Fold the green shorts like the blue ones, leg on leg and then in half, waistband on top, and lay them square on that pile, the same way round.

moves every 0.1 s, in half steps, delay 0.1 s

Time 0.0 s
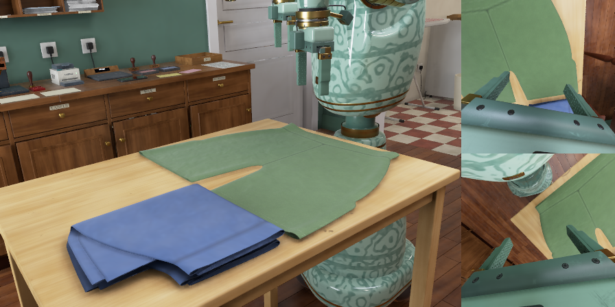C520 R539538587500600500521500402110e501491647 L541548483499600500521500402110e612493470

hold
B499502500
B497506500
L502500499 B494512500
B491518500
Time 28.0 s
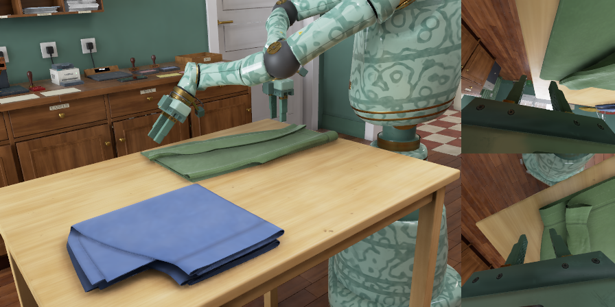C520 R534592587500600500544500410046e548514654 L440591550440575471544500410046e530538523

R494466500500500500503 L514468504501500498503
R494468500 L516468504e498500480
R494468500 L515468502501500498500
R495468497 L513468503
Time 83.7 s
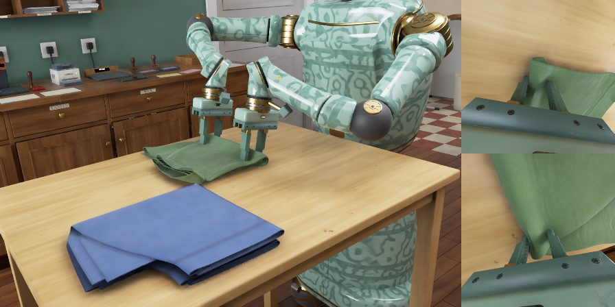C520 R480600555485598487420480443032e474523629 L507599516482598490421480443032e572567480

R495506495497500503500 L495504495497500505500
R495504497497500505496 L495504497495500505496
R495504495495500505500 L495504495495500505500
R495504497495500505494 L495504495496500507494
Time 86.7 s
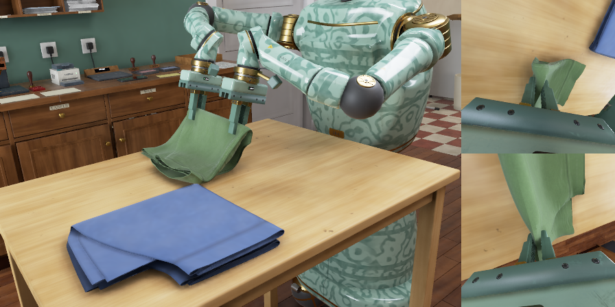C520 R470577548478596482422472444013e476512629 L498576509475596484422471444013e566551478

R490458493499500504500 L490456493
R490456493 L488458493499500502500
R490454493497500503500 L490456493499500502500
R490452493497500503500 L492454492497500503500
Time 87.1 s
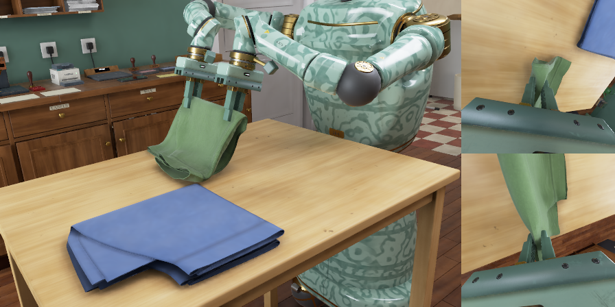C520 R468569547477595481423470444013e477508629 L495568508474595483423469445013e564544478

R490452494497500503500 L492450494497500503500e490470503
R492450494497500505500 L492450494497500503500
R492452494 L492452492
R492450494497500503500 L492452492497500503500
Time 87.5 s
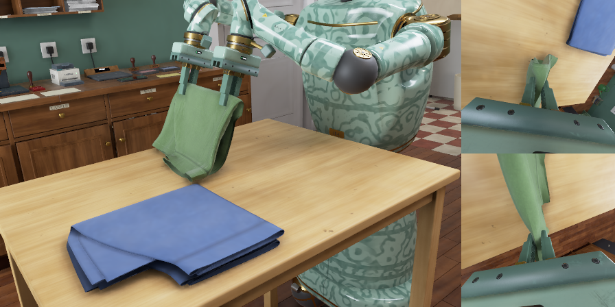C520 R465558545474594479423467445013e478503629 L493557506472594481423466445013e562537478

R492450492497500503500 L492452494e499452498
R492450494497500505500 L492450494497500505500e499450498
R495450495497500505500 L495448495497500505500
R496450499497500505500 L497450497497500505500
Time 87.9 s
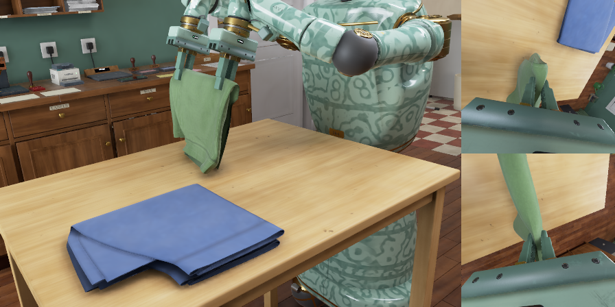C520 R464548544472593478424464446013e480499628 L491546505469593480424463446013e562527478

R496446499495500505500 L498448499495500505500
R498446499496500507500 L498446499495500505500
R499446498496500507500 L498446499495500505500
R499450498495500505500 L499450498497500505500
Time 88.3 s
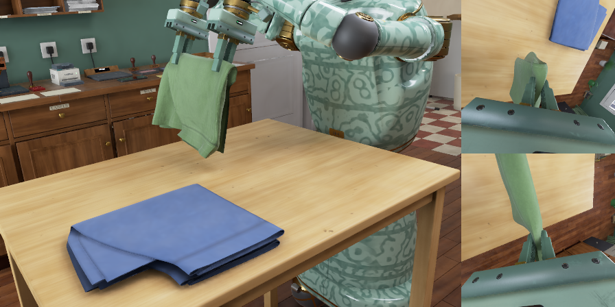C520 R463537543468591475426459447013e482494629 L491536505466591477426459447013e561519479

R500468500 L500470500
R500488500 L502488499
L500498500498500501500
hold
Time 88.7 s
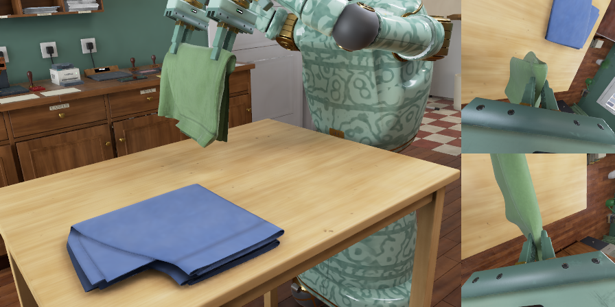C520 R463534543468591474426459447013e483493629 L491533504465591477426458447013e562517479

L502498501
hold
hold
hold
